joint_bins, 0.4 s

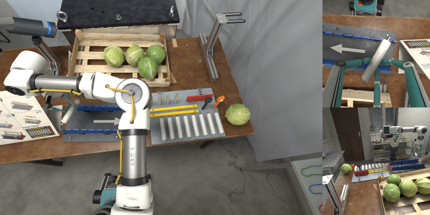R joints 110 3 -92 92 107 -87 18, 524 167 161, -9 2 -100, 35 94 -1, 22, tips 0 -22 200, 12 10 198, -11 9 198. Torso joints 253. Base. Camera 227 -263 868, 41 -2 -91, 3 -100 3

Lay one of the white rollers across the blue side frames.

112 101 125 99 115 127 72 11 128 128 128 128 128 128 128 128 128 128 128 128 128
